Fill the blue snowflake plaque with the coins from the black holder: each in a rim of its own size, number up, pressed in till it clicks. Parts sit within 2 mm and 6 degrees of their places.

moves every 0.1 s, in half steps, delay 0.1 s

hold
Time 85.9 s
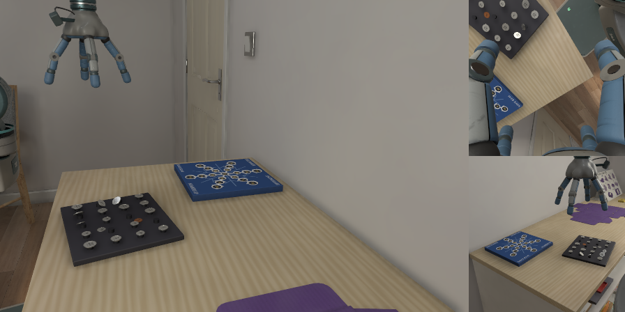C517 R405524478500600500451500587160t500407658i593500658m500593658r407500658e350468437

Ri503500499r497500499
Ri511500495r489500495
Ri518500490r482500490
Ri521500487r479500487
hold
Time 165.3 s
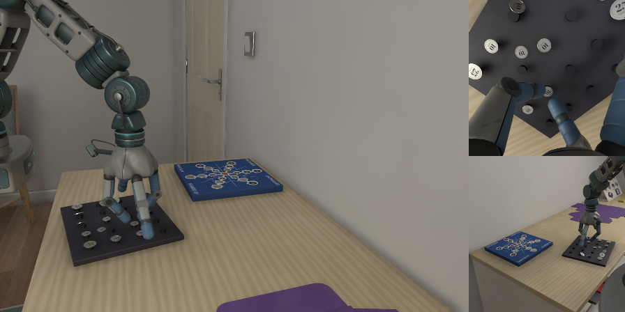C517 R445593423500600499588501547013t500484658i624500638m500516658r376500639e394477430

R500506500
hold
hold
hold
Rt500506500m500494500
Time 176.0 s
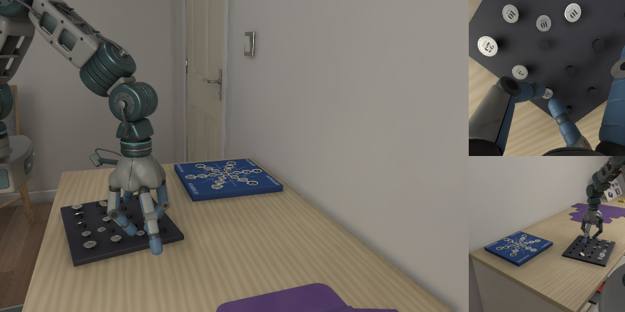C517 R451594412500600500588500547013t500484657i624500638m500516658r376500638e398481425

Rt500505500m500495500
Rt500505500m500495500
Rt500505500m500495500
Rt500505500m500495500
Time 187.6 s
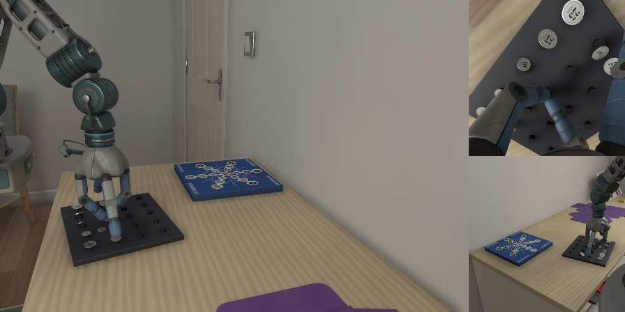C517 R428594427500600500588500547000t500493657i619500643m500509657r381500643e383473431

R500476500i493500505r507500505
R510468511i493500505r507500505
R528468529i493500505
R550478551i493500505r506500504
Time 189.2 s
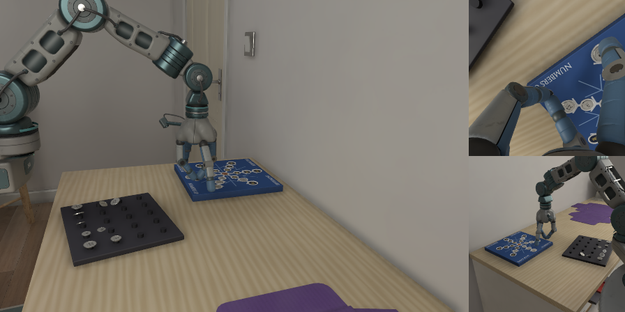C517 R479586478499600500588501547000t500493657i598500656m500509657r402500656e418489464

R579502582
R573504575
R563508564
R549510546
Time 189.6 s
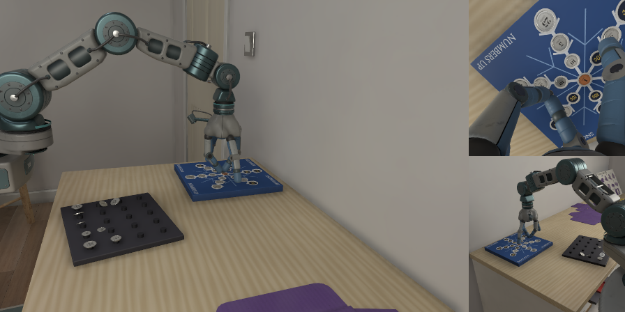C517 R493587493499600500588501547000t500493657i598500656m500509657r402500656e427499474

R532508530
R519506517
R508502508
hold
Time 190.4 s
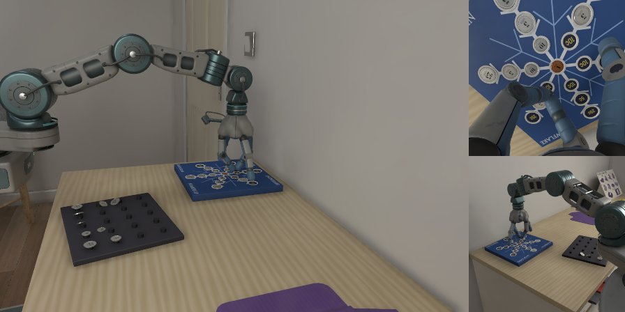C517 R501589501500600500588500547000t500493657i598500656m500509657r402500656e433509481

R498520500
R500514500
R500510500
R500508500
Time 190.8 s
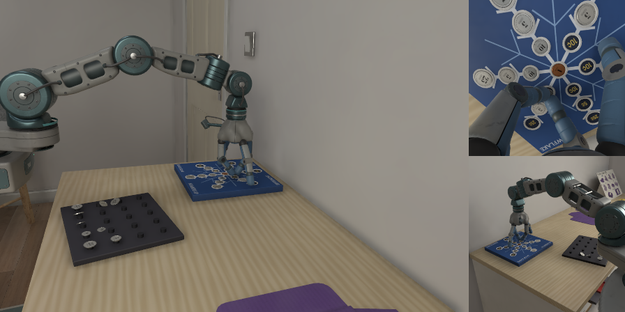C517 R500593501500600500588500547000t500493657i598500656m500509657r402500656e433510481

hold
hold
hold
Rt500504497i507500497m500493495r493500496
Rt500497499i515500491m500501498r482500489
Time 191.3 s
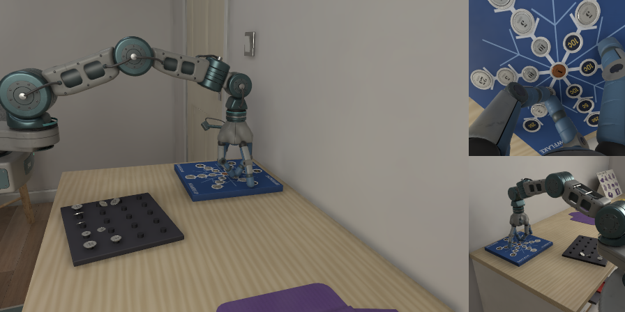C517 R500593501500600500588500547000t500493657i598500656m500509657r402500656e433510481

Rt500492500i522500486m500506500r481500488
Rt500491501m500507501
Ri512500491m500508502r488500491
R500498500i508500493m500504501r491500493
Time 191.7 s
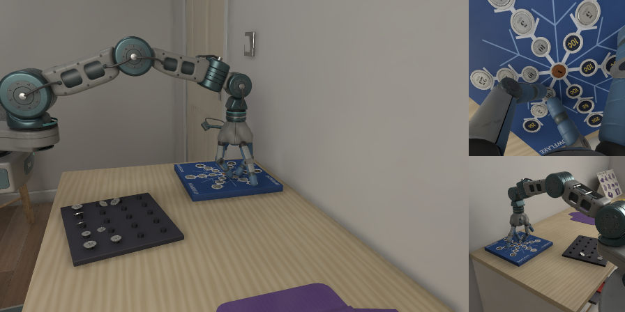C517 R500593501500600500588500547010t500485657i618500643m500514657r384500645e433510481

R502494500502500499500m500501500r493500494
R503490503503500495500m500499500
R511490505507500489500t500501500i501500499
R518494510508500485500e490490483
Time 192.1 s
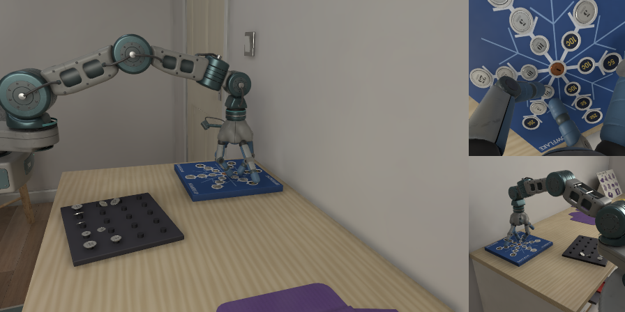C517 R502592502504600502588495547014t500484657i624500638m500516657r376500638e432508480

R515504508505500489500
R505512503
R496520499
R490524498
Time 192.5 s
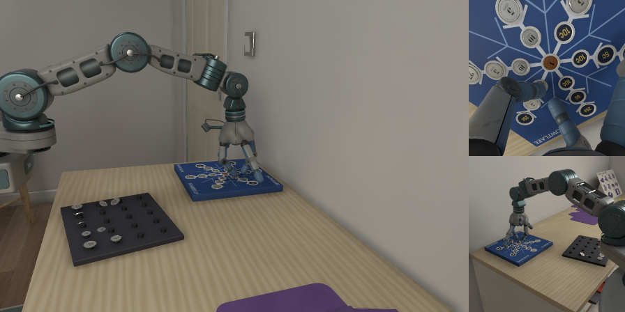C517 R503593502510599504588490547011t500486656i624500638m500516657r376500638e431508478

R492524498t500497501
Rt500494503
R500518502t500492504
Rt500491505
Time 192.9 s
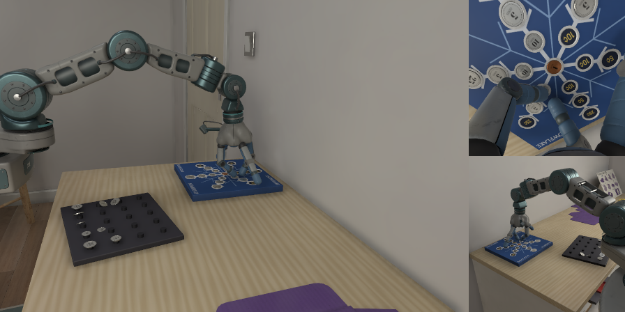C517 R502594502510599504588489547007t500490654i624500638m500516657r376500638e431507478

R500516502t500490506
R500504502t500489506
R496490499t500488507
R483472492t500488506
R470458481500500502500
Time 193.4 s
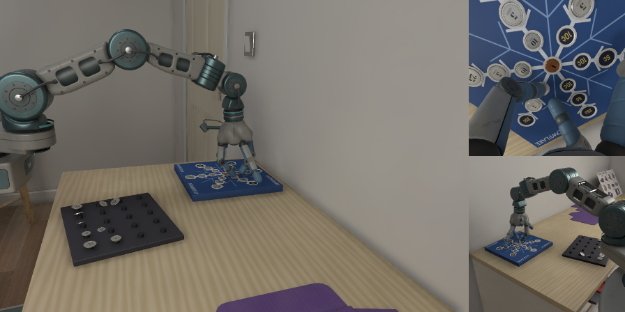C517 R501591502509599504588490547018t500479661i624500638m500516657r376500638e430504477

R447464463500500502500t500502498
R426484450499500504500t500506497
R413494442t500507497
R411498442499500504500t500504498
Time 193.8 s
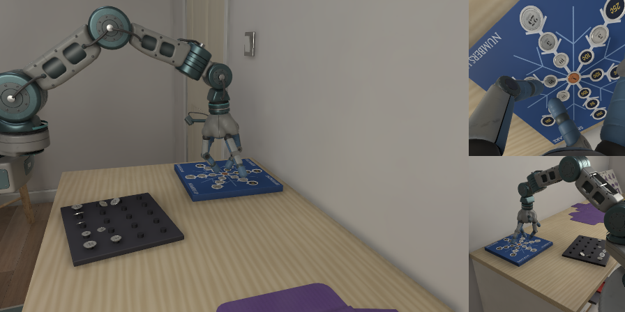C517 R489586493508600504588491547016t500481659i624500638m500516657r376500638e423495471

R411498442
R413498442499500504500
R413498442499500506500
R413500442
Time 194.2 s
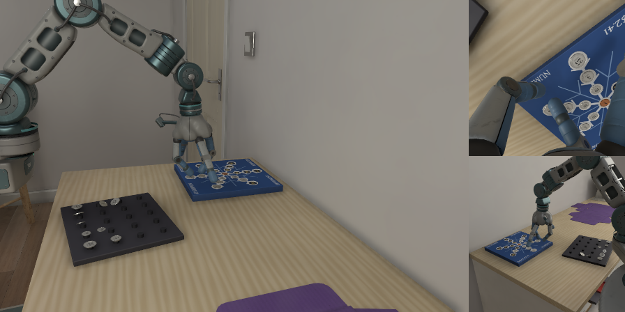C517 R470586481507600503588492547013t500484657i624500638m500516657r376500638e410483461

R413500442499500504500e439472453
R411498440499500504500
R413498440499500504500
R412498444499500506500
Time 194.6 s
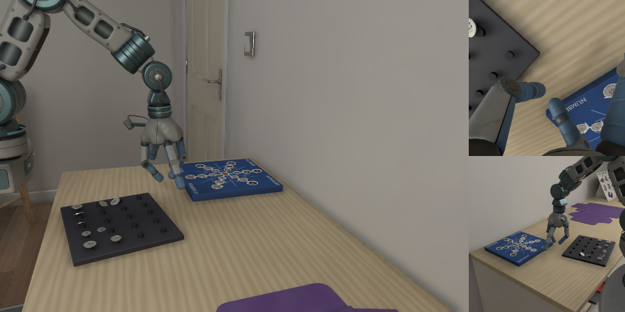C517 R449586467505600503588494547013t500484657i624500638m500516657r376500638e393474449

R412498444
R413498442497500503500
R413500442497500503500
R413500442
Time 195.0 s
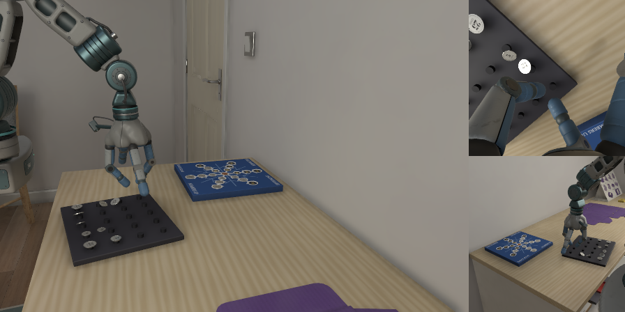C517 R430586455503600501588496547013t500484657i624500638m500516657r376500638e378470442

R413500440499500504500e429490454
R415498443499500506500e429496452
R426498450e435498462
R441500461499500504500e447498473
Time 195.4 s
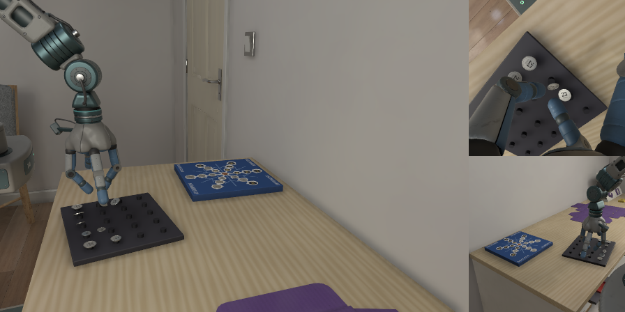C517 R413585443501600500588498547013t500484657i624500638m500516657r376500638e363468433

R459500474e463500481
R474500481
R488500491
hold
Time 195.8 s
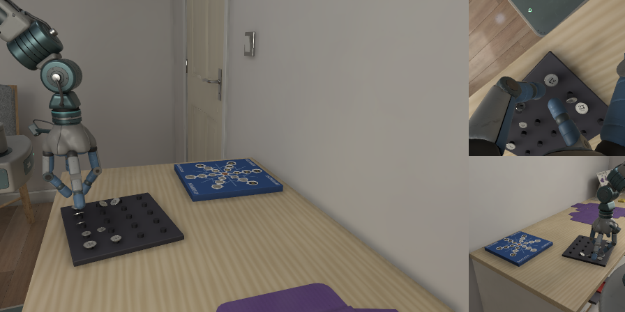C517 R406585439501600500588499547013t500484657i624500638m500516657r376500638e357468430

R500500500
hold
R500502502
R498512510
R493524519
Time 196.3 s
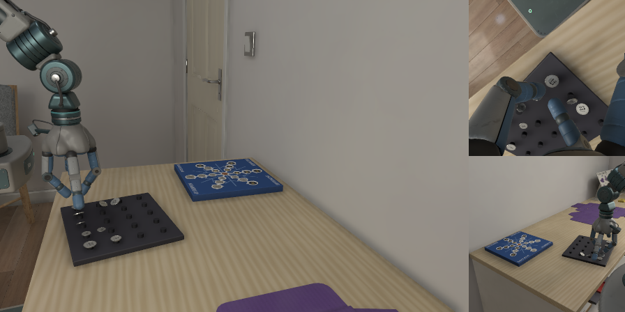C517 R406586439500600500588500547013t500484657i624500638m500516657r376500638e357468430

R494528515e517510506
R499526506e518510504
R500520500500500500500e514510501
R500516500e510508502
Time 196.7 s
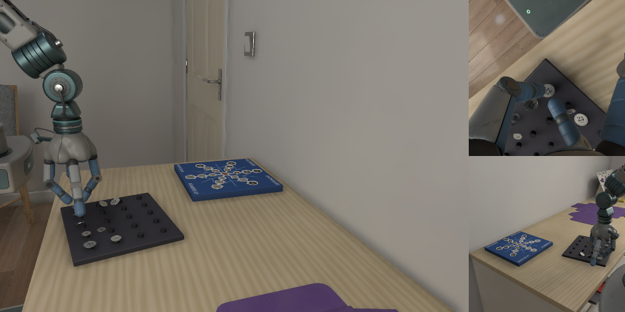C517 R405592441500600500588500547013t500484657i624500638m500516657r376500638e362470431

R500510500e506506499
R500506500e502502500
Re500502500
hold
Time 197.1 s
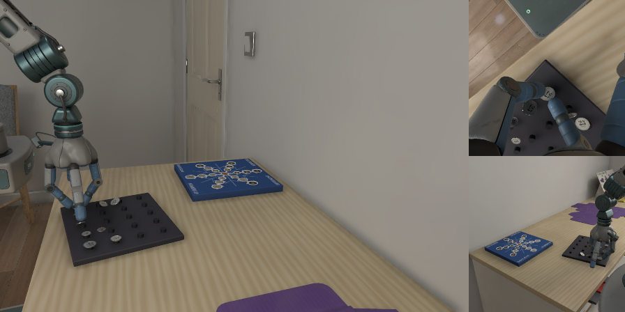C517 R405593441500600500588500547013t500484657i624500638m500516657r376500638e363471432

hold
hold
Rt500505500m500495500
hold
Rt500505500m500495500
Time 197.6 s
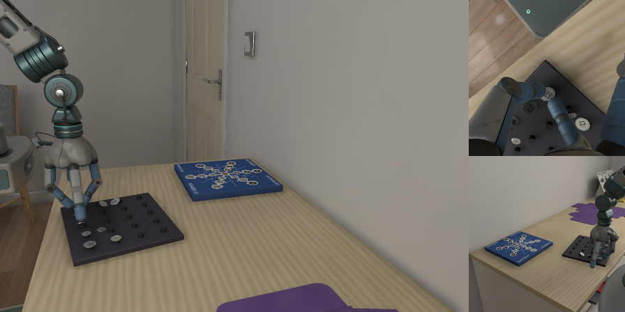C517 R405593441500600500588500547009t500486658i624500638m500514658r376500638e362471431

Rt500505500m500495500
Rt500501499m500498499
Rt500504497i498500502m500493496r501500501
Rt500507495i495500504m500489493r505500504
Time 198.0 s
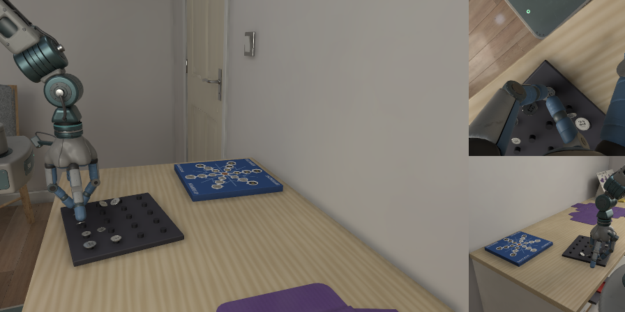C517 R405593441500600500588500547004t500489658i624500638m500512658r376500638e362471431

Rt500508495i493500506m500487492r507500506
Rt500508496i493500505r507500506
Ri493500505r507500505
Ri493500505r507500505
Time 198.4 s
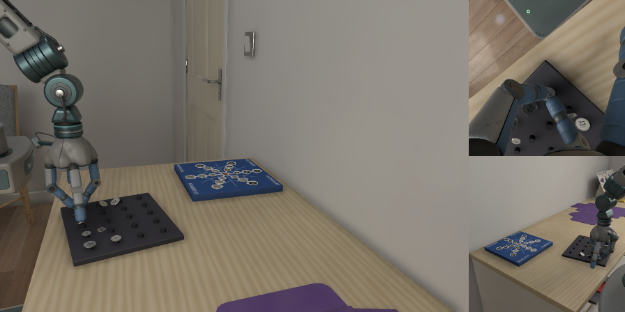C517 R405593441500600500588500547005t500489657i616500644m500512658r383500645e363471431

Ri493500505m500487493r507500505
Ri493500504r507500505
R500492500i493500504r507500505
R500478500i494500504r507500504
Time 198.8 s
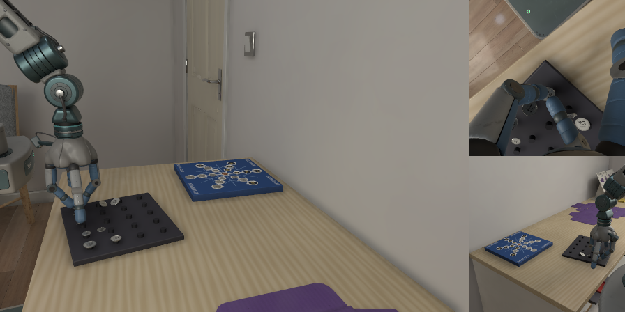C517 R405593441500600500588500547005t500488657i608500649m500512658r392500650e362471431

R508470510
R522470528i496500503r504500502
R541476551i494500503r504500502
R555488571i493500504r505500502
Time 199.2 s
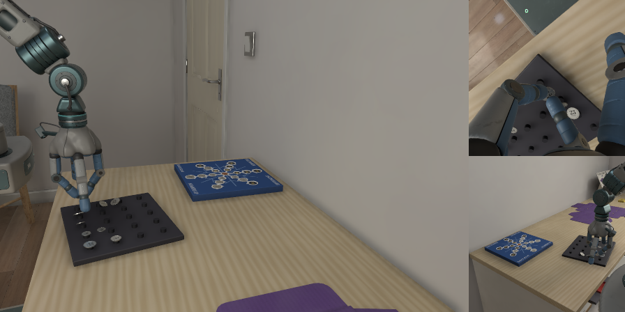C517 R408587445500600500588500547005t500488657i604500653m500512658r397500653e360470431

R563498581
R567502584r504500502
R567500584
R567500584
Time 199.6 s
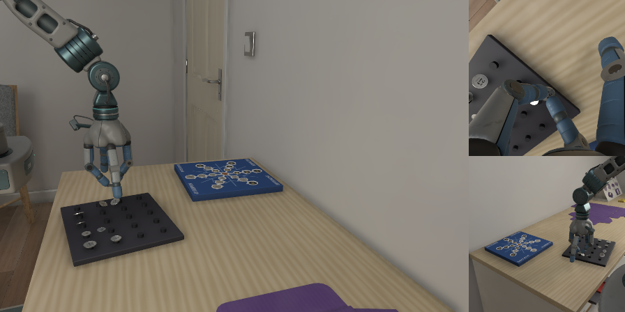C517 R422587462499600500588501547005t500488657i598500656m500512658r402500655e372472439

R567500584e553530543
R567500584
R563500581
R567500584
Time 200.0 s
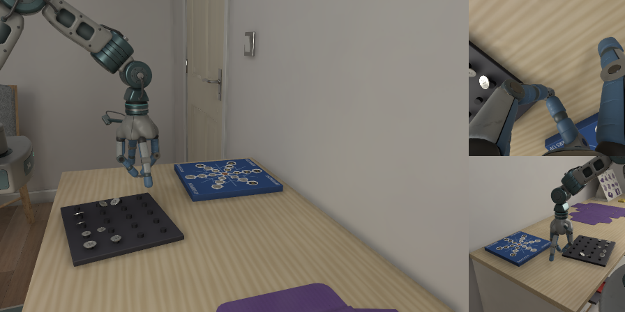C517 R436586480499600500588501547005t500488657i597500656m500512658r403500656e385478450

R567500584
R565500583
R565502583
R565500583
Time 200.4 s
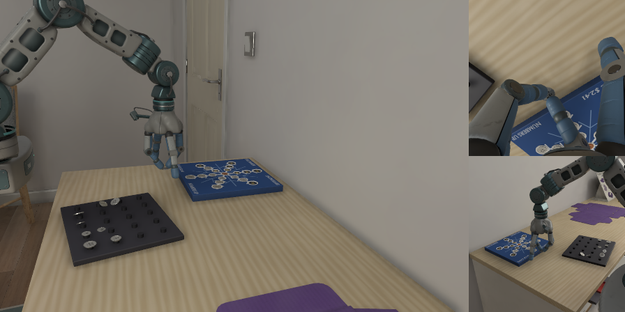C517 R452587500499600500588501547005t500488657i597500656m500512658r403500656e401485465

R567500584e550540559
R567502584e551548561
R560506576
R550508565
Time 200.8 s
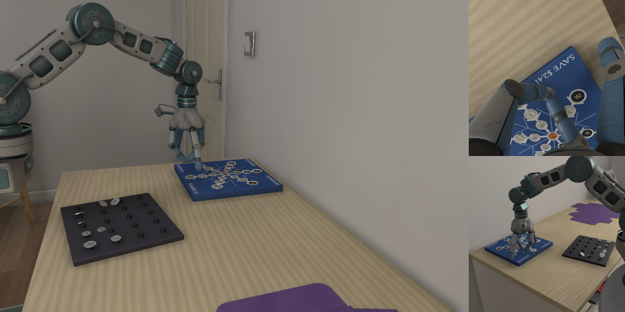C517 R466587517499600500588501547005t500488657i597500656m500512658r403500656e412495478

R538508548
R524508530
R515506516
hold
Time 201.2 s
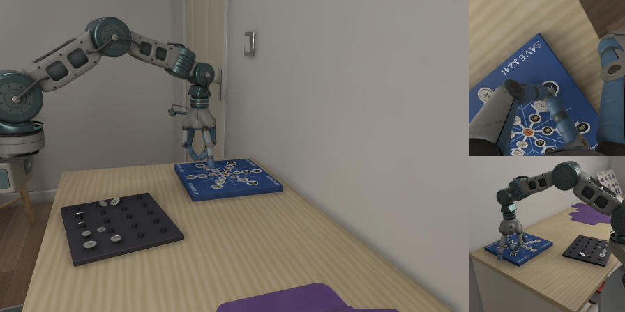C517 R472589525499600500588501547005t500488657i597500656m500512658r403500656e417500485

R501500502
hold
hold
R500510500
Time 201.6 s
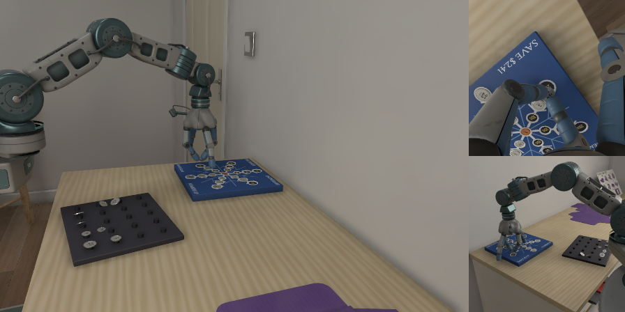C517 R472589525500600500588500547005t500488657i597500656m500512658r403500656e417500485

R500520500
R500520500
R500514500
R500510500
